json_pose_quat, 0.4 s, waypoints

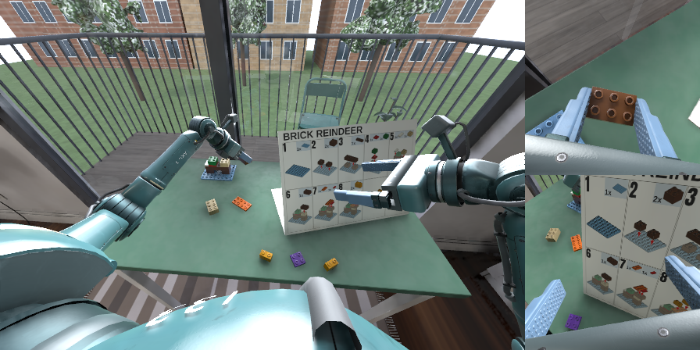R 425 -93 227, 45 69 -56, 85 -52 5, 110. L 623 243 85, 51 -37 -77, -58 -82 1, 46. Base. Camera 110 23 483, 72 21 -67, 28 -96 0
{"right": {"position": [0.425, -0.093, 0.227], "rotation": [0.211, -0.764, -0.444, -0.418], "gripper": 0.110}, "left": {"position": [0.623, 0.243, 0.085], "rotation": [0.104, 0.898, -0.284, 0.319], "gripper": 0.046}, "base": [0.000, 0.000, 0.000]}

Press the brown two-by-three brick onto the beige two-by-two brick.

{"left": {"position": [0.615, 0.265, 0.095], "rotation": [0.058, 0.931, -0.150, 0.328], "gripper": 0.037}}
